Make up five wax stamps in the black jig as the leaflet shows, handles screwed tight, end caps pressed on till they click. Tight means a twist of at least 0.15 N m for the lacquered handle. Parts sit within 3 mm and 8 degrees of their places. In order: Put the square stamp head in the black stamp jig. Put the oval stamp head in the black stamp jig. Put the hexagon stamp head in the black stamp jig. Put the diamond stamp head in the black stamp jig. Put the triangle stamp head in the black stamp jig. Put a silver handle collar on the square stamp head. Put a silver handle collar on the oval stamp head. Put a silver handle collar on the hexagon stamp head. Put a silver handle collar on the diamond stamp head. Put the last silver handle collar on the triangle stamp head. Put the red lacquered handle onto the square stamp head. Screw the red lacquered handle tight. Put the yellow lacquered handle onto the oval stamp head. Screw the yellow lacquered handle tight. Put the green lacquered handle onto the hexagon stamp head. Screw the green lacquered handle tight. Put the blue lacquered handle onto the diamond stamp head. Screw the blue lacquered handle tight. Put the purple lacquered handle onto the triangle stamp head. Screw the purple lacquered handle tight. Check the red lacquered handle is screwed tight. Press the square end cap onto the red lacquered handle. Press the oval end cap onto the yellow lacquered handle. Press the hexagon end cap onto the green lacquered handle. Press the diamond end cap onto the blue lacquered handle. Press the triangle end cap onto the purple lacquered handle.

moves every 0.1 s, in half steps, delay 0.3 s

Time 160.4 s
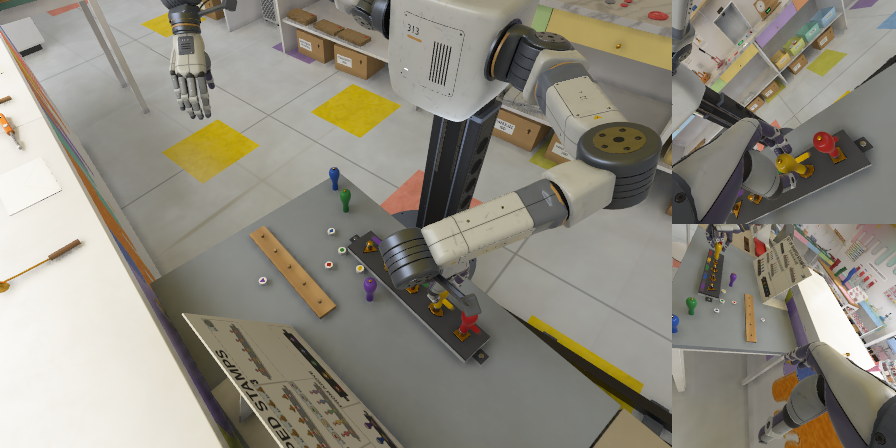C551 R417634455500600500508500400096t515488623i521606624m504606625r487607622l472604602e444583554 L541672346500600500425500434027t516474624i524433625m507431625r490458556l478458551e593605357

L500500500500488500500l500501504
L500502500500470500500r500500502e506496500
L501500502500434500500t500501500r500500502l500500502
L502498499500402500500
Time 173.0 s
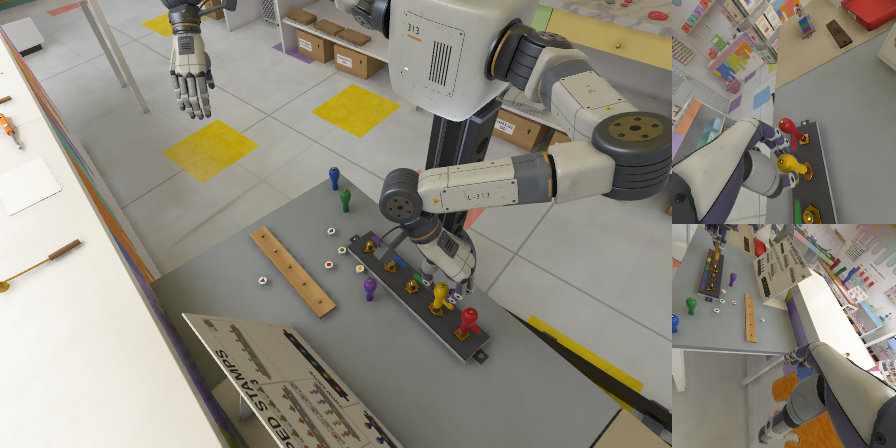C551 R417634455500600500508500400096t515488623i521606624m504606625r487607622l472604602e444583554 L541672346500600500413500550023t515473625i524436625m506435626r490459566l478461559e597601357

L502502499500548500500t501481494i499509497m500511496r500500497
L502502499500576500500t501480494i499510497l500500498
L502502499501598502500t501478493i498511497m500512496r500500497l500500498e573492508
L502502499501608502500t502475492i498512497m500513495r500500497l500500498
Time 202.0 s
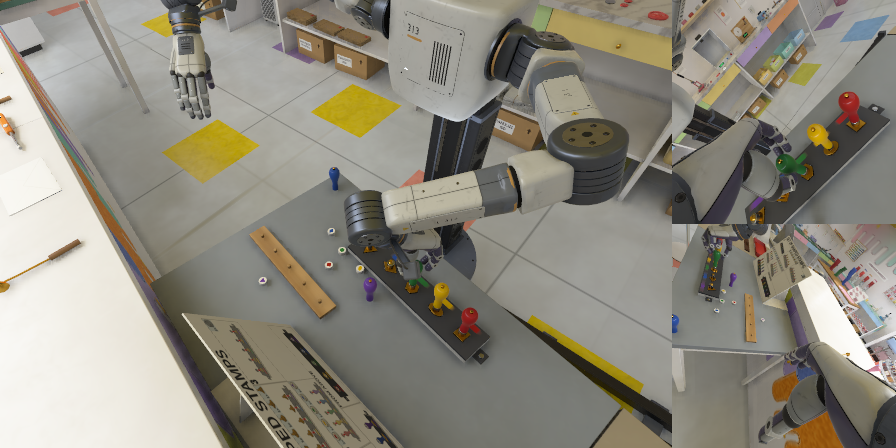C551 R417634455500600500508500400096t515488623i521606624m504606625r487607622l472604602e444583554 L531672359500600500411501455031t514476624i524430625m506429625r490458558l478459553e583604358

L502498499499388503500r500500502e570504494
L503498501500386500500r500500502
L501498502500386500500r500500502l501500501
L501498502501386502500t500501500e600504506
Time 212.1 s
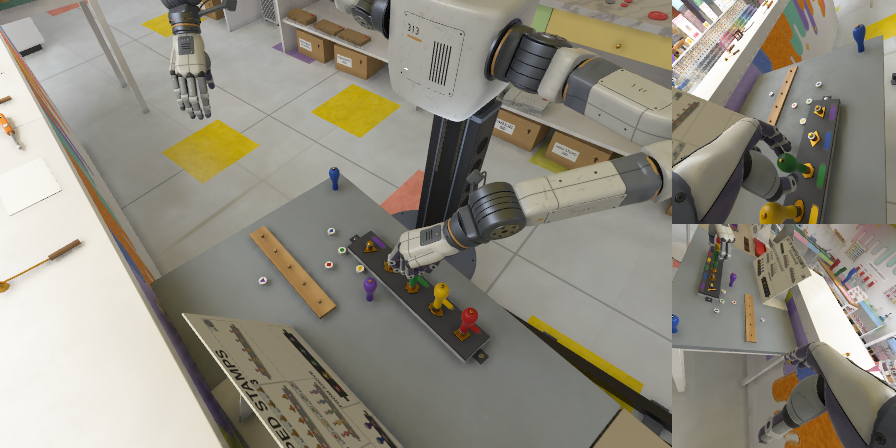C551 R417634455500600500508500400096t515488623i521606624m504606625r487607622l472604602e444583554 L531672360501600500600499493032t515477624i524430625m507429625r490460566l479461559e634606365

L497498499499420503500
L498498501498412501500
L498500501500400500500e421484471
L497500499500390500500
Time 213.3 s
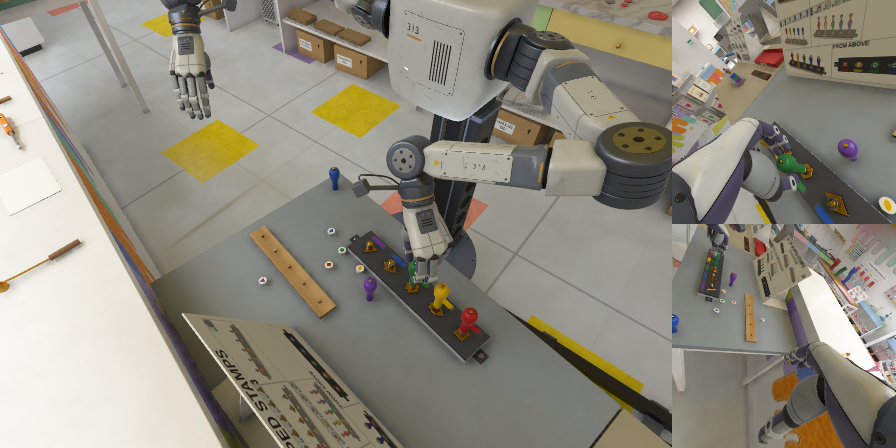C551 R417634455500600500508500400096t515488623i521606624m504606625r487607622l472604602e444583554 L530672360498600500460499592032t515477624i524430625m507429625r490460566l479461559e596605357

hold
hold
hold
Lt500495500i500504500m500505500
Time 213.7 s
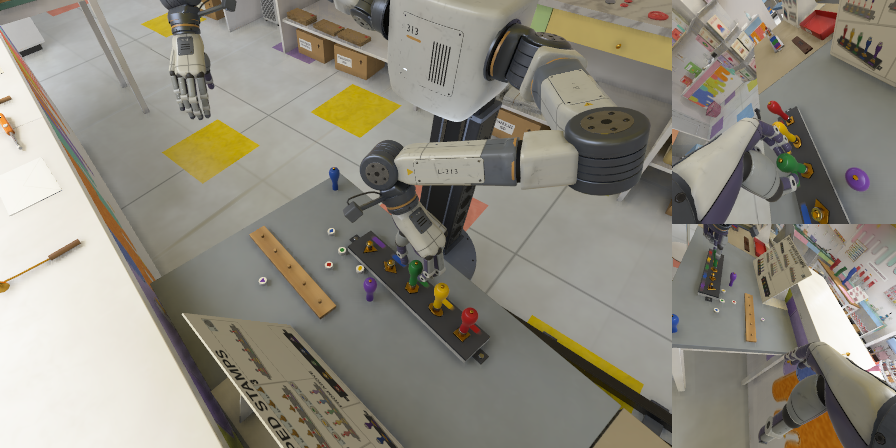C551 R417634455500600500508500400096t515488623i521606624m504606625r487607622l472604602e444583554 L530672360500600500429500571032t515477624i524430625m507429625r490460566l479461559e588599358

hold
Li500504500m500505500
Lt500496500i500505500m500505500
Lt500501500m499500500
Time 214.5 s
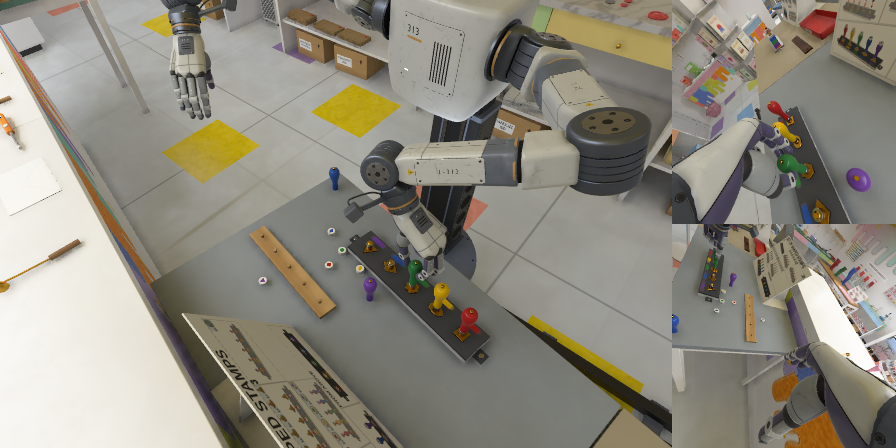C551 R417634455500600500508500400096t515488623i521606624m504606625r487607622l472604602e444583554 L530672360500600501429499571023t515473625i524435625m507434626r490460566l479461559e588599358

L500502500498532501500t501482495m500510497r500500497
L501502502500560500500m499511496r500500497l501499497
L501504502500586500500e559490498
L502504499500602500500i498508498r500500497
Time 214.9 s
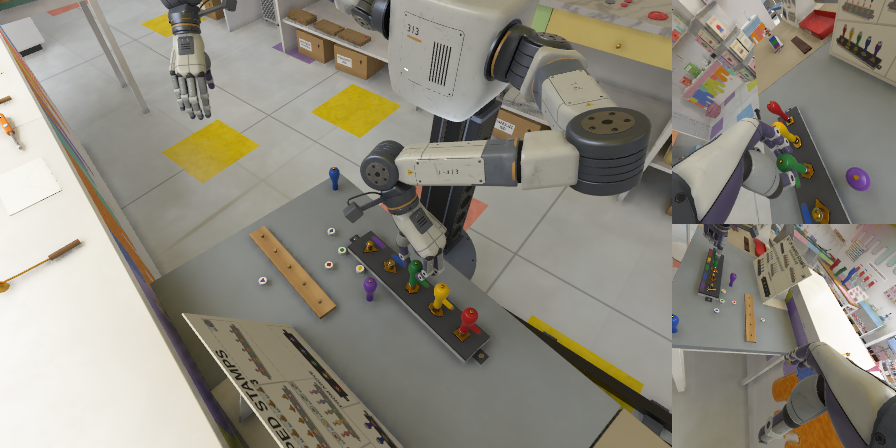C551 R417634455500600500508500400096t515488623i521606624m504606625r487607622l472604602e444583554 L530672360500600501430499571020t516471624i524436625m506435625r490460564l479461557e588599358

L502502499500612500500t500479493i498509497m500512495r500500497l500500498e604496505
L502502499500610500500t500476492i498511497m500513495l500500498
L502504499501610502500t500475490m500514494r500499498
L502504499501610502500r500499498l500499499e618524526
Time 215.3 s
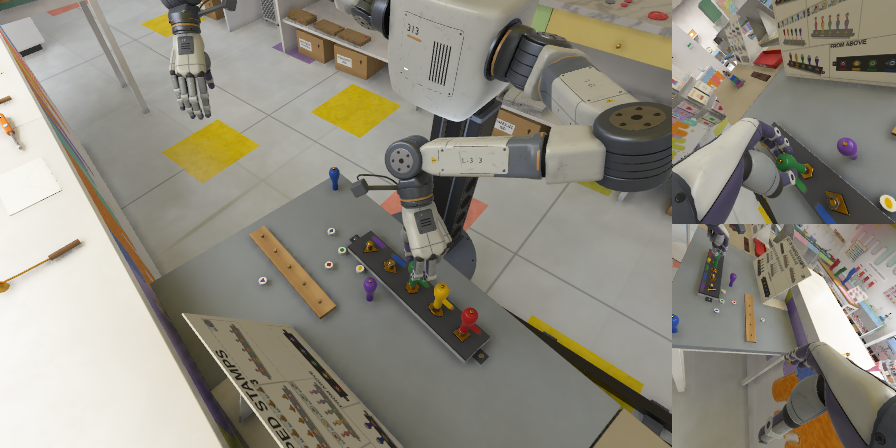C551 R417634455500600500508500400096t515488623i521606624m504606625r487607622l472604602e444583554 L530672360500600500481500598019t516470624i524437625m505435625r490460561l479460554e599598358

L504502499501602502500l500499499
L502504499501592502500i498511496r500499499
L501504497501584502500
L501504497500574500500r499499499l500499499
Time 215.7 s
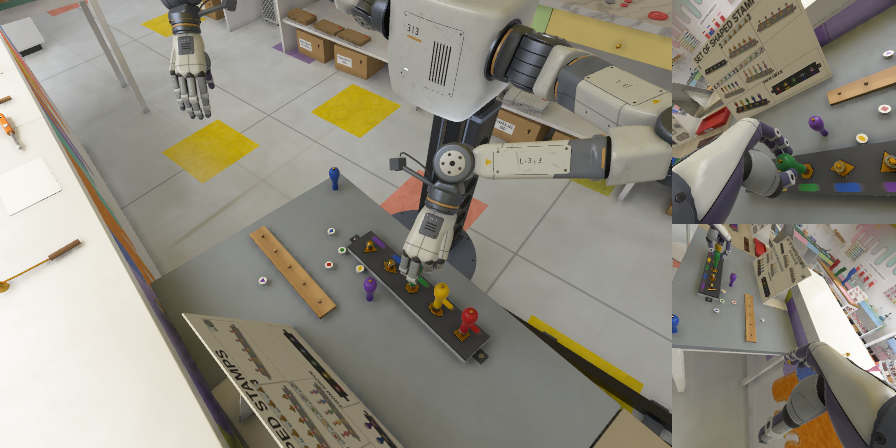C551 R417634455500600500508500400096t515488623i521606624m504606625r487607622l472604602e444584554 L530672360501600500556499583019t516470624i523437625m506435625r490460558l479460552e622601361

L501502496500570500500
L501502496503570501500
L501504496503568501500t499475491r500498499e497510497
L499504496503568501500
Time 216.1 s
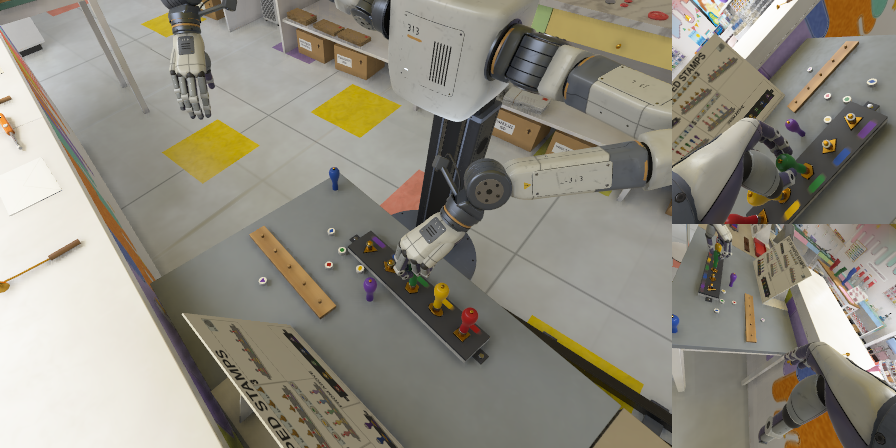C551 R417634455500600500508500400096t515488623i521606624m504606625r487607622l472604602e444583554 L530672360501600500594499535019t516470624i523437625m506435625r490459557l479459551e633604365

L499504498502572499500
L499504498502582499500
L499504498502590499500
L499504498502598499500
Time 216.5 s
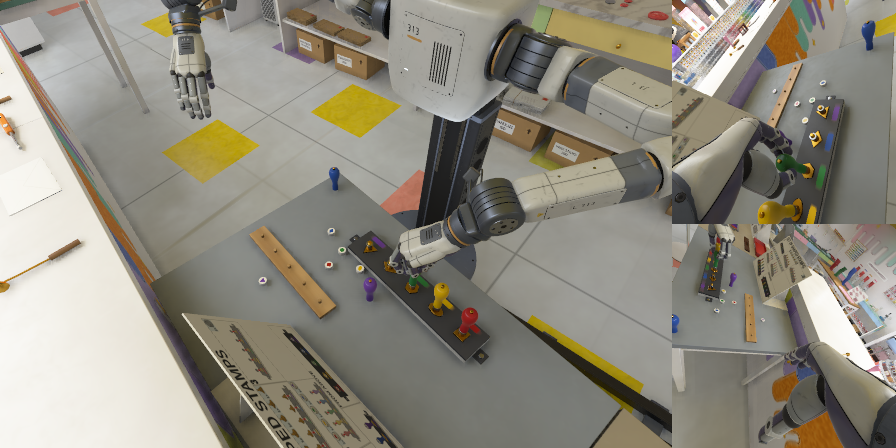C551 R417634455500600500508500400096t515488623i521606624m504606625r487607622l472604602e444583554 L531672360500600499600500493019t516470624i523437625m506435625r490457556l478458551e633605365

L497504499502606499500e412504474
L497504499502610499500
L497504499502610499500e391496482
L498504501501602497500
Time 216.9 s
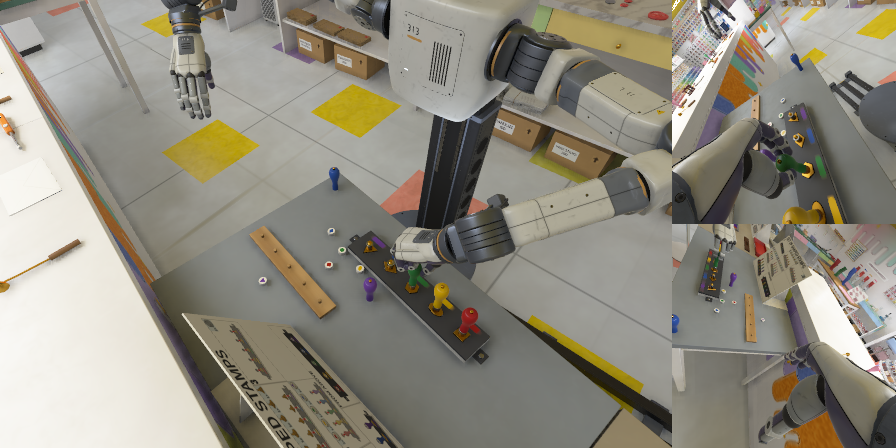C551 R417634455500600500508500400096t515488623i521606624m504606625r487607622l472604602e444583554 L531672360500600499571499430019t515470624i523437625m506435625r490457556l478458551e622607361

L498502501501592497500
L498504501501580497500e427500499
L498504501501570497500
L498502501499560498500
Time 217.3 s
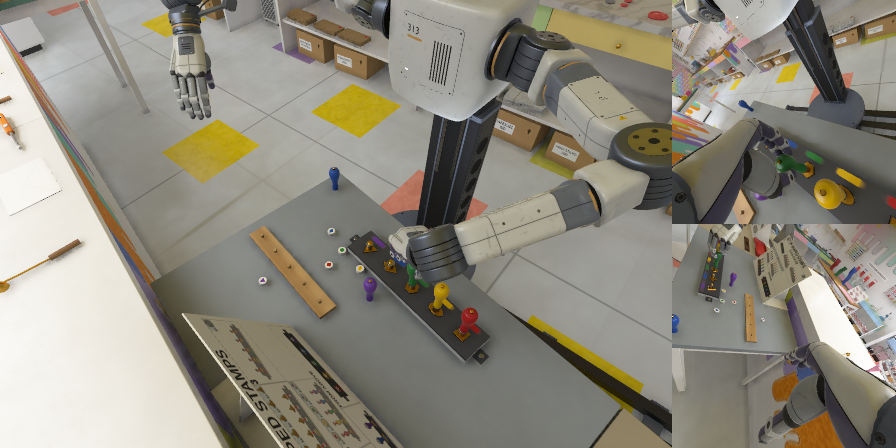C551 R417634455500600500508500400096t515488623i521606624m504606625r487607622l472604602e444583554 L530672359499600499503499400019t515470624i523438624m506435625r490457556l478458551e603606357

L498504501499552498500
L498504501499544498500e467494503
L500502500499538498500t498475491
L500502500499532498500
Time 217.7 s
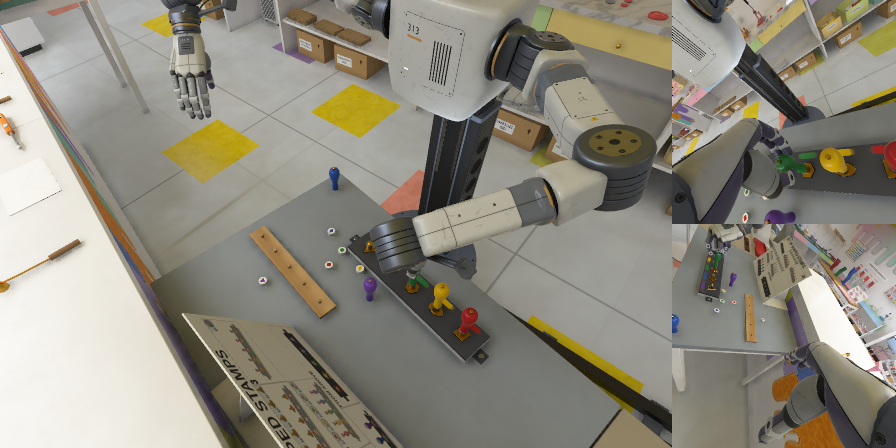C551 R417634455500600500508500400096t515488623i521606624m504606625r487607622l472604602e444583554 L530672360499600500457500410019t515470624i523438624m505435625r490457556l478458551e591606357

L500504500501526497500
L498504501502520499500
L498502501500516500500
L500502500500506500500
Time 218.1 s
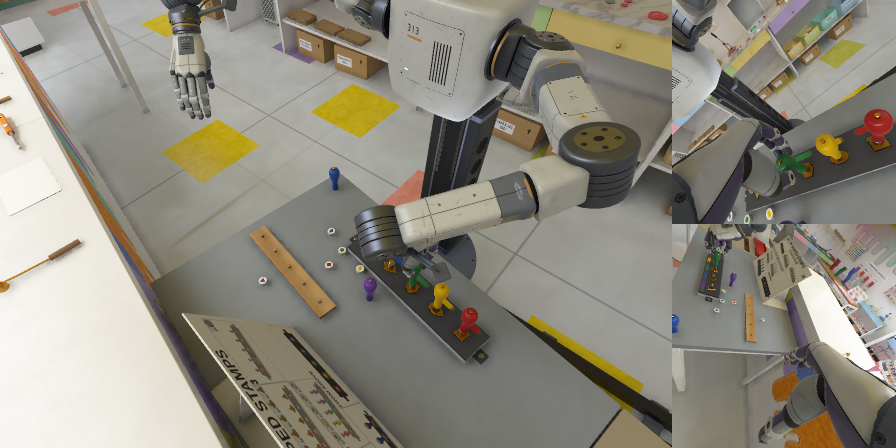C551 R417634455500600500508500400096t515488623i521606624m504606625r487607622l472604602e444583554 L530672359499600500430499428019t516470624i523437625m505436625r490457556l478458551e586605357

L500502500499494498500t496475490
hold
L500504500500496500500
hold
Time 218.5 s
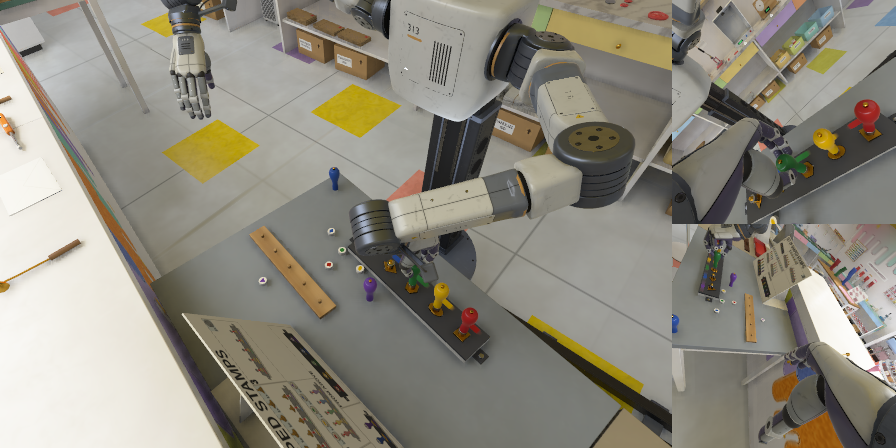C551 R417634455500600500508500400096t515488623i521606624m504606625r487607622l472604602e444583554 L530672359499600500423499436019t517470624i523437625m505436625r490457556l478458551e585605357

hold
L498502501t497486495i500506498m501508497
Lt500499500i500501500m500501500
Lt500502500i500498500m500498500
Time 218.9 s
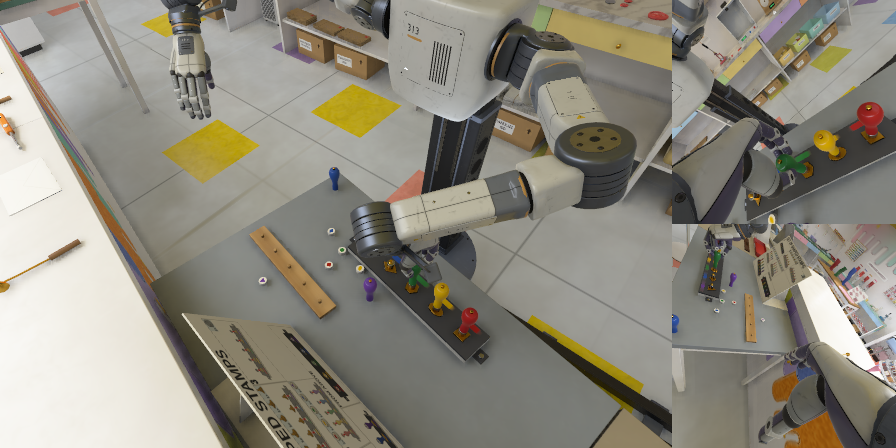C551 R417634455500600500508500400096t515488623i521606624m504606625r487607622l472604602e444583554 L530672359499600500425499433019t516470624i523437625m505436625r490457556l478458551e585605357

Lt500503500i499496500m499496500
L500502500t499504500i499495500m500495500
hold
Li500498500m500499500
hold
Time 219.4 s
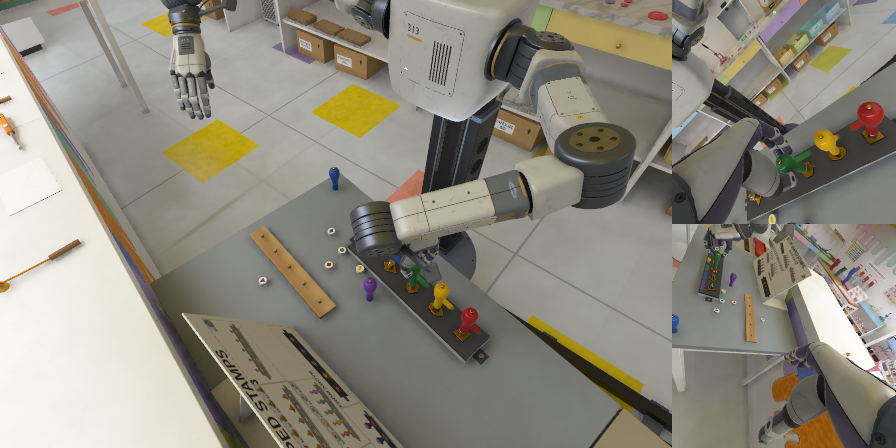C551 R417634455500600500508500400096t515488623i521606624m504606625r487607622l472604602e444583554 L530672359500600500425500434024t517473624i523435625m505433625r490457556l478458551e585605357

L500500500500496500500t500501500r500501501l500501501
L500500500500486500500t499501500i501499500m501499500r500501502l501503503
L500502500500470500500r500502506l500501504e510498498
L502500499502452499500t499501500r500501504l500501503
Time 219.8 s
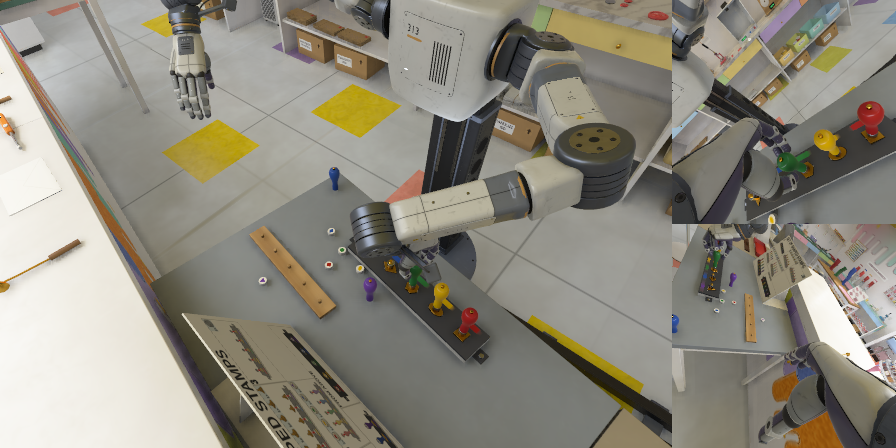C551 R417634455500600500508500400096t515488623i521606624m504606625r487607622l472604602e444583554 L530672360500600500425500433030t516476624i523431625m505430625r490457556l478458551e585605357

L502498499500450500500i500499500r500501507l500500506
L502498499500470500500r500501505l501501504
Ll501500504
Lr500500502
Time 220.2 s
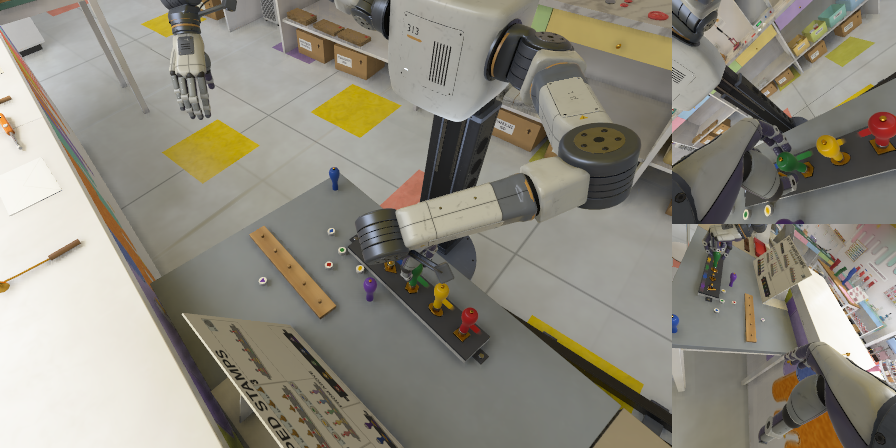C551 R417634455500600500508500400096t515488623i521606624m504606625r487607622l472604602e444583554 L530673360500600500436500423032t515476624i524430625m506429625r490459560l478460554e588606357

Lr500500501l500500501
Lt500492500i500509500m500505500
Lt500491500
Lt500496500i500503500m500505500
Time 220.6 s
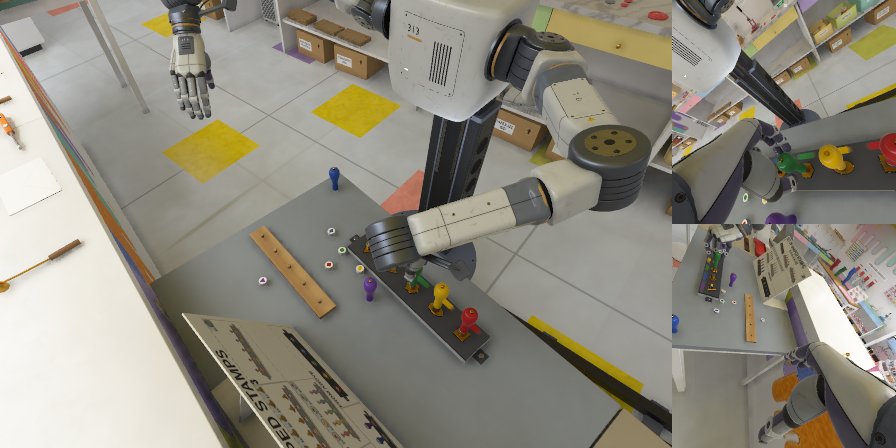C551 R417634455500600500508500400096t515488623i521606624m504606625r487607622l472604602e444583554 L530672359500600500451500413033t515477624i523430625m506429625r490460565l479461559e590606357

Lt500502500i500498500m500505500
Lt500500499i500501500m500502500
Lt501489497i499506499m500503498r500500499l500500499
Lt502479494i499510498m500506497r500500497l501500497
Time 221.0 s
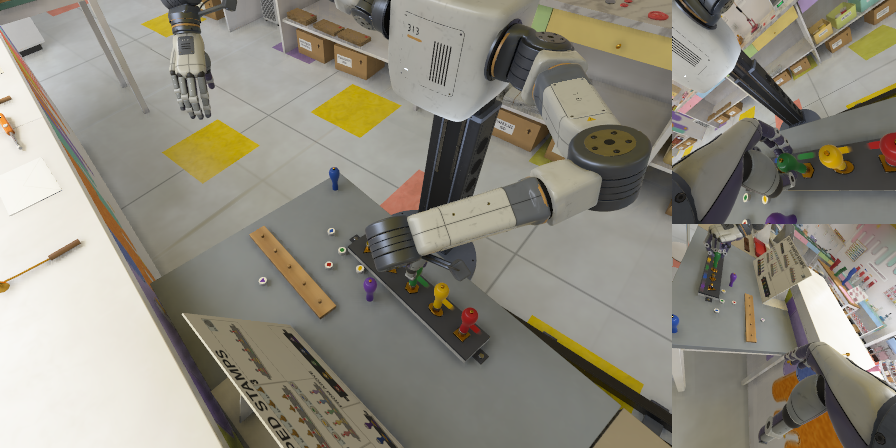C551 R417634455500600500508500400096t515488623i521606624m504606625r487607622l472604602e444583554 L530672359500600500451500413023t515472625i524435625m506434625r490460566l478461559e590606357

Lt501482495i499508498
L500500500500508500500t501481495i499510497m500508497r500500497
L499502503500522500500r500500497l501500498
L499504503500532500500i498511497m500509497l501500498
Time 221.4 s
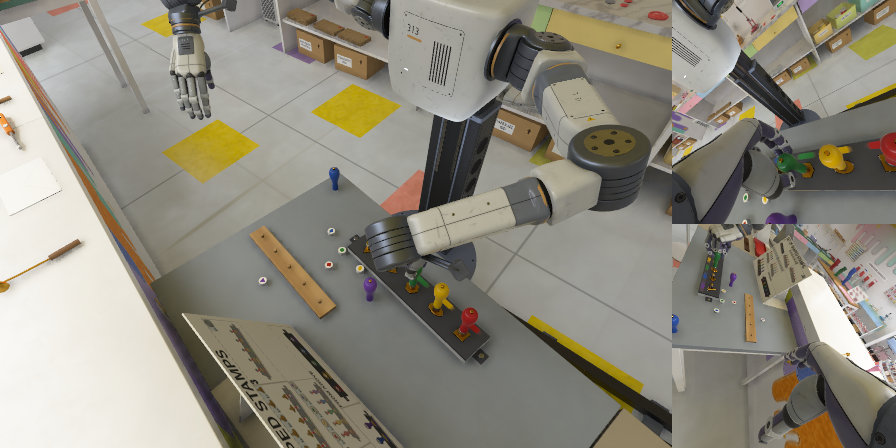C551 R417634455500600500508500400096t515488623i521606624m504606625r487607622l472604602e444583554 L530672359500600500451500413021t515471624i524435625m506435625r490460565l479461558e590606357

L498504501500534500500t501479493i498512496m499510496r500500497l500500498e480494503
L500504500500530500500t500476491i498514496m499511496r500500497l500500498
L500502500500524500500t499474490i498515495l500500498
L500502500500520500500t498474490r500499497l500499498
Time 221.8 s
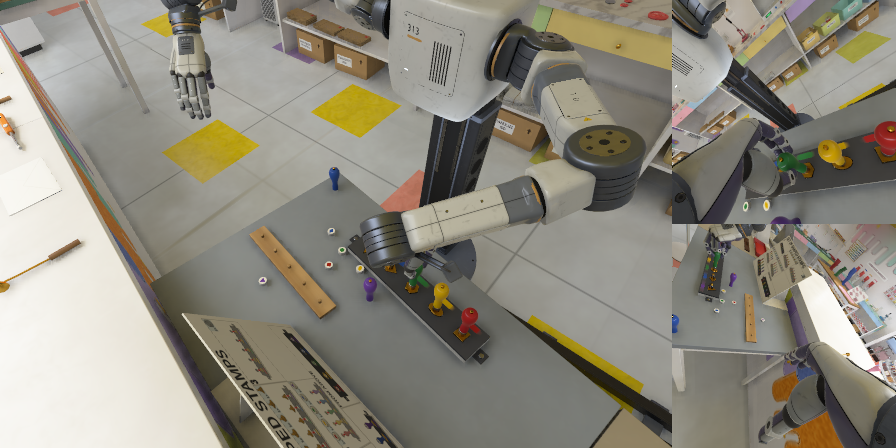C551 R417634455500600500508500400096t515488623i521606624m504606625r487607622l472604602e444583554 L530672360500600500440500420020t517470624i524435625m506436625r490460561l479461555e588606357

L500504500500514500500t496474490
L500502500500504500500l500499499
L500502500500490500500
L501504497500482500500t495474490r499499499l500499499
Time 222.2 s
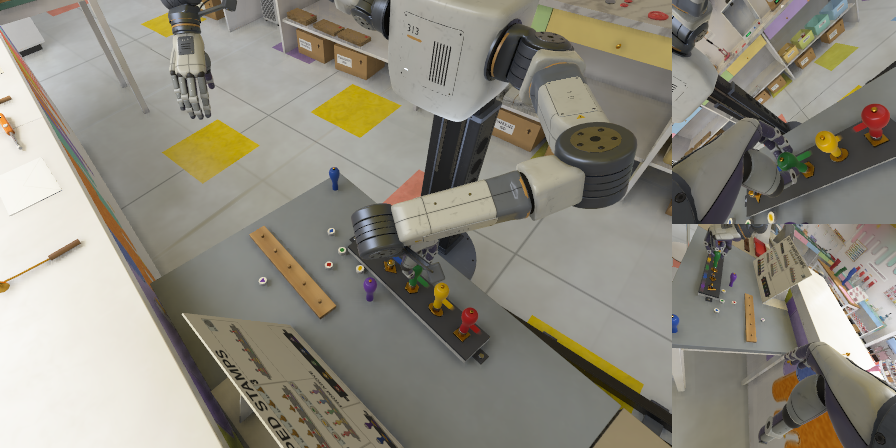C551 R417634455500600500508500400096t515488623i521606624m504606625r487607622l472604602e444583554 L530672360500600500428500430019t520470624i524435625m505437625r490460559l479461553e586605357

hold
L500502500
Lt496475490r500498499
hold
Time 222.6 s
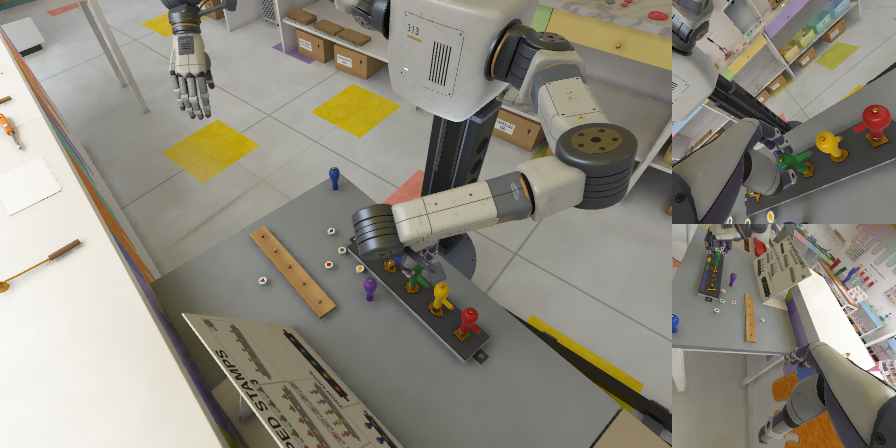C551 R417634455500600500508500400096t515488623i521606624m504606625r487607622l472604602e444583554 L530672360500600500430500428019t518469624i524435625m505437625r490459557l479459552e586606357

Lt497486496i499508498m501506498r500499500
Lt500499500i500501500m500501500r500501500
Lt500502500i500498500m500498500
Lt500503500i500496500m499496500r500501500
Lt499509500i500491500m500490500r500501502l500501501
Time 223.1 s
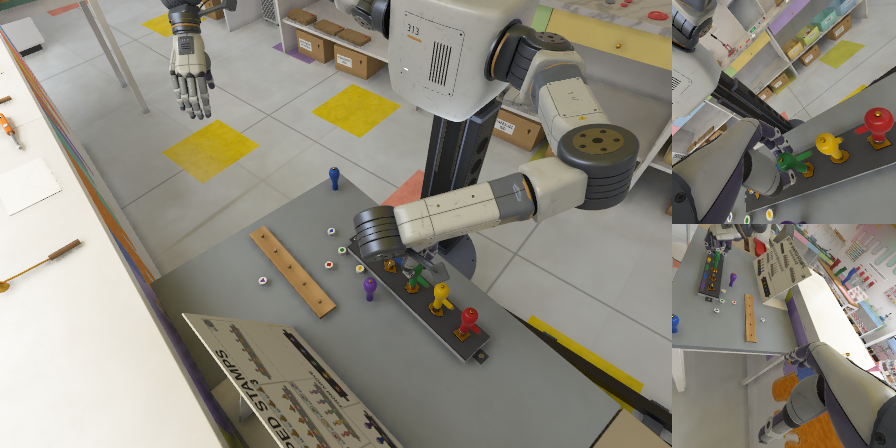C551 R417634455500600500508500400096t515488623i521606624m504606625r487607622l472604602e444583554 L530672360500600500432500427020t517470624i524435626m505436625r490457556l478459551e586606357

Lt498511500i500490500m501488500r500501504l500501503
Lt498508500i500494500m501493500r500503504
Lr500501506l501501506
Lt499500500
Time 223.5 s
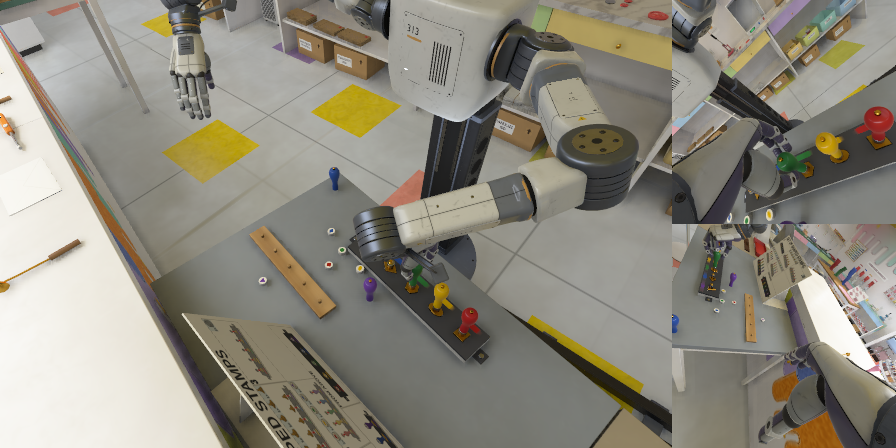C551 R417634455500600500508500400096t515488623i521606624m504606625r487607622l472604602e444583554 L530673360500600500431500427033t517476624i524428626m505429625r490459557l478459552e586606357

Lt499500500l500500503
L500492500r500500502l500500502
L499474503500498500500r500500502
L493460515500486500500e503478501
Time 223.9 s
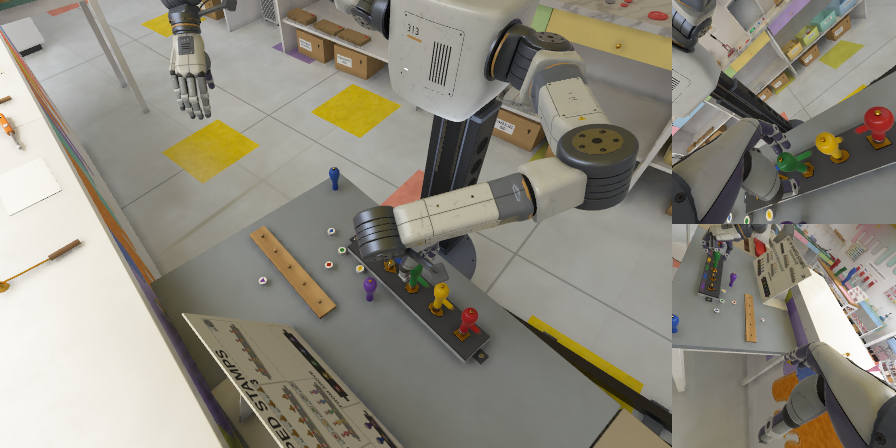C551 R417634455500600500508500400096t515488623i521606624m504606625r487607622l472604602e444583554 L530673360500600500431500427043t516482624i524424626m506424625r490460563l479461558e586606357

L481460541500464500500e507476502
L467470567500442500500r500500501e511486500
L457486588502422499500e521496499
L450496599502410499500e529496498
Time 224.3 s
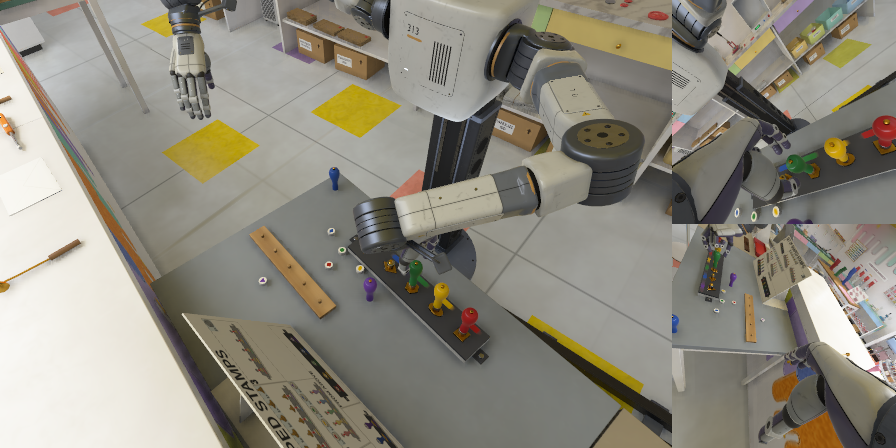C551 R417634455500600500508500400096t515488623i521606624m504606625r487607622l472604602e444583554 L529667362500600500437500423043t515482624i524424626m506425625r490460565l478461559e587604357

L449500606501406502500e529498498
L447498606501408502500e530488500
L447498606501406502500e522478503
L448500604501408502500e508468505
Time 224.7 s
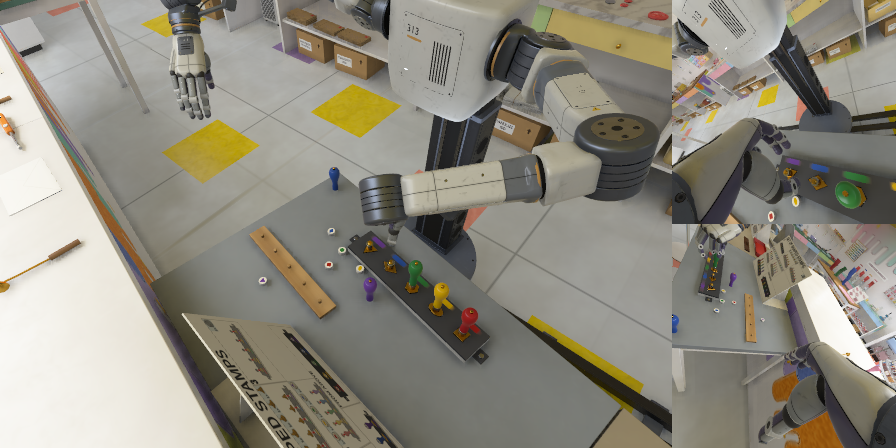C551 R417634455500600500508500400096t515488623i521606624m504606625r487607622l472604602e444583554 L520664380501600499488499401043t515482624i524424626m506425625r490460566l478461559e590601357

L453500593501418504500e490448512
L458500585501426504500e470422522
L470498564503446503500e463418528
L482498538503468503500e469436526
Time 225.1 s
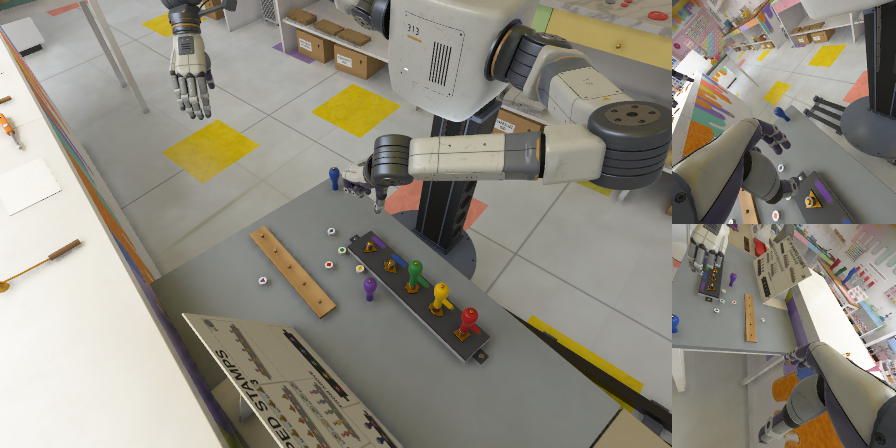C551 R417634455500600500508500400096t515488623i521606624m504606625r487607622l472604602e444583554 L509664401501600499551498414043t515482624i524424626m506425625r490460566l478461559e593597358

L489500523501480502500e473446527
L492500518501484502500e472446529
L490500519500484500500e468444535
L490500519498482501500e466442540
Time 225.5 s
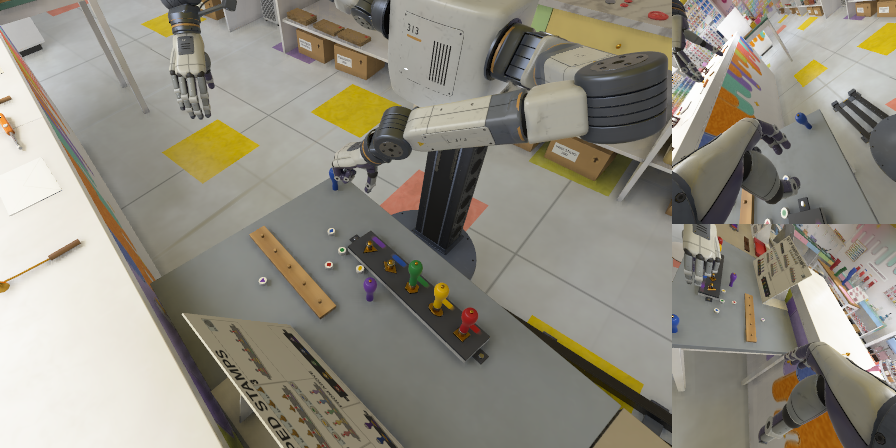C551 R417634455500600500508500400096t515488623i521606624m504606625r487607622l472604602e444583554 L503664412501600500576500435043t515482624i524424626m506425625r490460566l478461559e587582363

L490500520498482501500e461440546
L490500520500484500500e458436555
L493502522502486499500e460448553
L503506533502490495500e484512497
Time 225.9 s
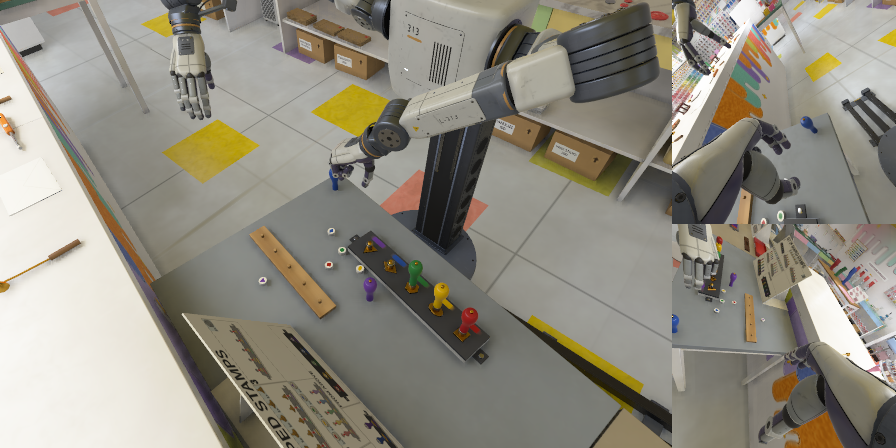C551 R417634455500600500508500400096t515488623i521606624m504606625r487607622l472604602e444583554 L501664417500600500584500446043t515482624i524424626m506425625r490460566l478461559e580570370

L496502525501486497500e516580437
L481498518499468503500e510600433
L472498527497456503500e476580464
L468498548499452503500e447566487
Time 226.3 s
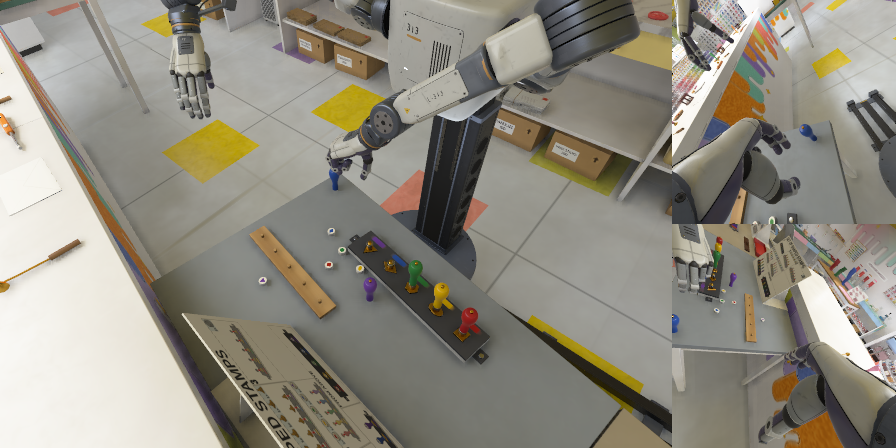C551 R417634456500600500508500400096t515488623i521606624m504606625r487607622l472604602e444583554 L500665423503600501588498453043t515482624i524424626m506425625r490460566l478461559e573563377

L468500558499452503500e428566500
L467514563499448503500e404568517
L469532562501446502500
L478540544500460500500
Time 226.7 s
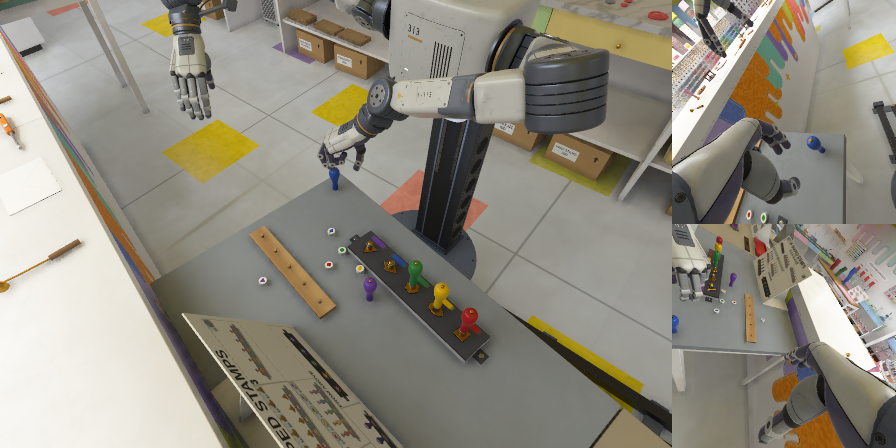C551 R417634455500600500508500400096t515488623i521606624m504606625r487607622l472604602e444583554 L495664429501600500598499482043t515482624i524424626m506425625r490460566l478461559e570580367

L490536520500482500500
L498522505500494500500
L502508499
hold
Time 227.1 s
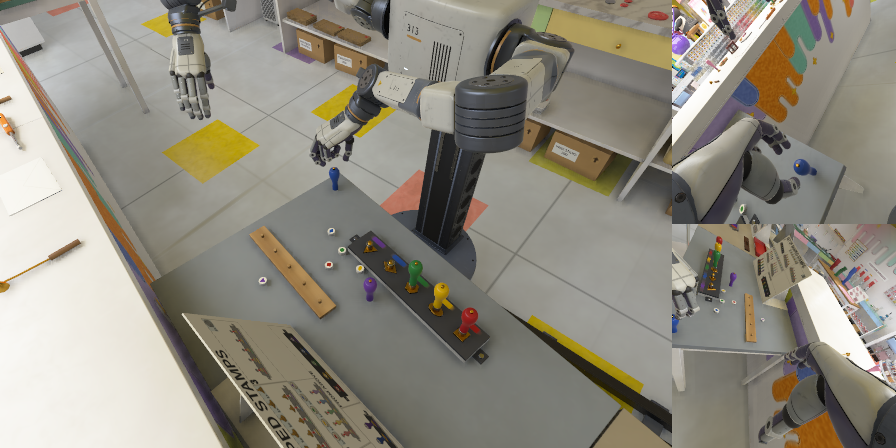C551 R417634455500600500508500400096t515488623i521606624m504606625r487607622l472604602e444583554 L489671440500600500599500513043t515482624i524424626m506425625r490460566l478461559e550592373

hold
L500512500
L500522500
L500534500
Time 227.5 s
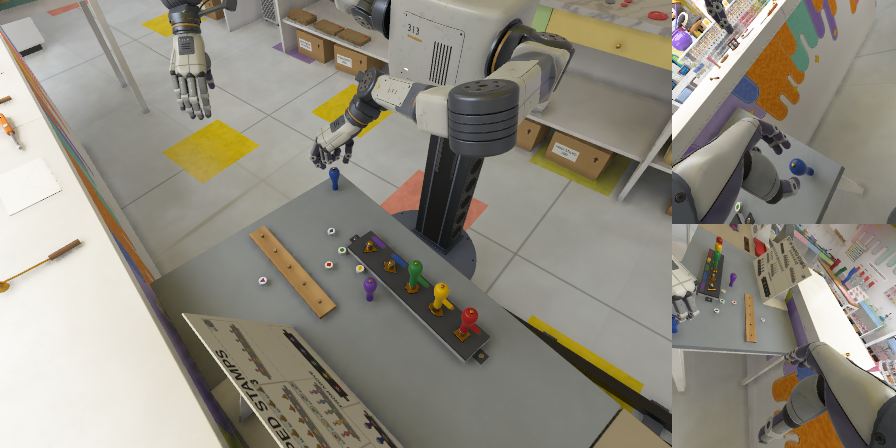C551 R417634455500600500508500400096t515488623i521606624m504606625r487607622l472604602e444583554 L489672440500600500599500515043t515482624i524424626m506425625r490460566l478461559e548595374

L500538500
L500532500e491520503
L500522500
L500512500
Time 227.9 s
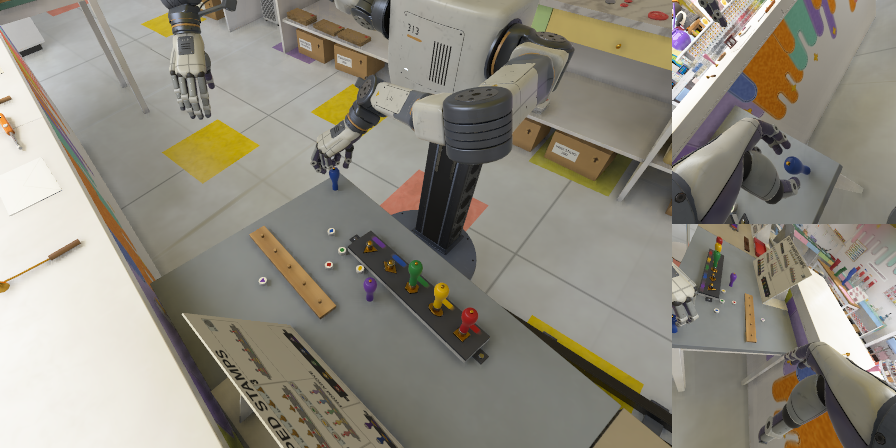C551 R417634455500600500508500400096t515488623i521606624m504606625r487607622l472604602e444583554 L489678440500600500599500514043t515482624i524424626m506425625r490460566l478461559e547598373

hold
hold
hold
Lt500495500i499506500m501505500
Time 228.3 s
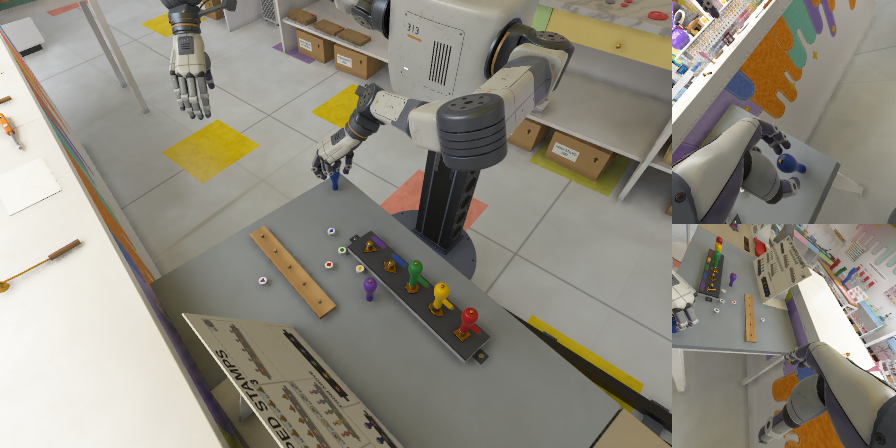C551 R417634455500600500508500400096t515488623i521606624m504606625r487607622l472604602e444583554 L489682440500600500599500514043t515482624i524424626m506425625r490460566l478461559e546601374

hold
Lt500495500i500506500m500505500
Lt500496500i500506500m500505500
Lt500496500i500506500m500505500
Lt500496500i500506500m500505500
